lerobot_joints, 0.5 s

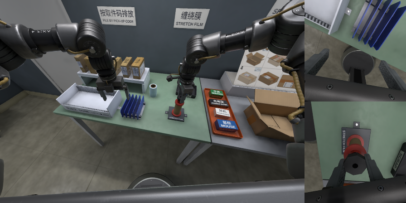R joints 118 20 -127 100 -60 21 -105, 540 -193 163, 0 0 -100, 100 5 0, 40. L joints 111 23 -100 103 -84 18 169, 513 168 212, 0 0 -100, 0 -100 0, 110. Torso joints 723. Base. Camera 129 -4 597, 67 -3 -74, -5 -100 0
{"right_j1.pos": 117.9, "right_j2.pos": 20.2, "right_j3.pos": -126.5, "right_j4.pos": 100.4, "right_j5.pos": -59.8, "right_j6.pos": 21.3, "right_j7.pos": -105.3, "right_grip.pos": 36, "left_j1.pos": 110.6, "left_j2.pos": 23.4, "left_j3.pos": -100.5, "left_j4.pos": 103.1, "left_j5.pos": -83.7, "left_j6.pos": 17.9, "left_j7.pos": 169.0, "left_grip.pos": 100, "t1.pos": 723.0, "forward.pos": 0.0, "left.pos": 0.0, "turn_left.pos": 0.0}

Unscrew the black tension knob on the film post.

{"right_j1.pos": 119.2, "right_j2.pos": 19.3, "right_j3.pos": -128.9, "right_j4.pos": 100.6, "right_j5.pos": -57.5, "right_j6.pos": 22.1, "right_j7.pos": -153.0, "right_grip.pos": 46, "left_j1.pos": 110.7, "left_j2.pos": 23.4, "left_j3.pos": -100.4, "left_j4.pos": 103.0, "left_j5.pos": -83.7, "left_j6.pos": 18.0, "left_j7.pos": 168.9, "left_grip.pos": 100, "t1.pos": 721.8, "forward.pos": 0.0, "left.pos": 0.0, "turn_left.pos": 0.0}
